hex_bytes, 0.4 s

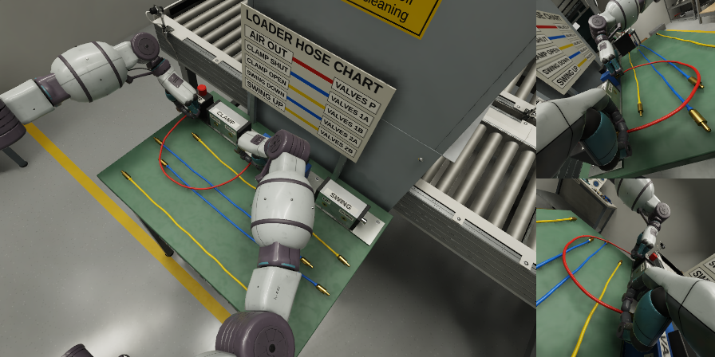R -3 850 567, 2 99 17, -70 -11 71, 0, tips 26 44 135, 32 62 135, 9 55 83. L -227 854 751, 12 99 1, -87 10 48, 0, tips 24 -50 133, 28 -64 135, 8 -56 78. Base. Camera 1746, 5 86 51, 100 -6 0

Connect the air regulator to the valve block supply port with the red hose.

800800800800800800FFF80A7FC8008027FE809800805821800800800800800800FFF800800800800800800800800800800800800
